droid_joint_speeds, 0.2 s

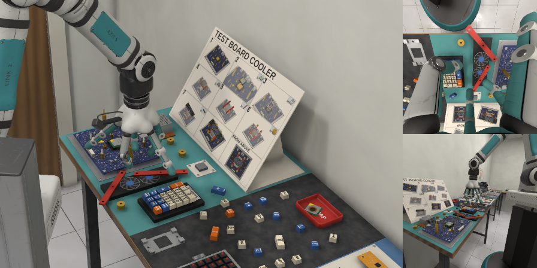R joints 39 11 129 1 40 -17, 372 -246 128, 0 1 -100, 93 -38 0, 57, tips 0 -36 146, 112 -37 130, 21 30 147, -22 30 147, -112 -37 130. Torso joints 708. Base. Camera -953 -409 1085, 83 1 -56, 3 -100 4

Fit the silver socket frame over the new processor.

[0.41, -0.13, 0.23, 0.02, -0.09, 1.61, 0.64, 0.000, 0.000, 0.000, 0.000, 0.000, 0.000, 0.000, 0.000, 0.000, 0.000, 0.000, 0.000, 0.000, 0.000, 0.000, 0.000, 0.000, 0.000, 0.00]
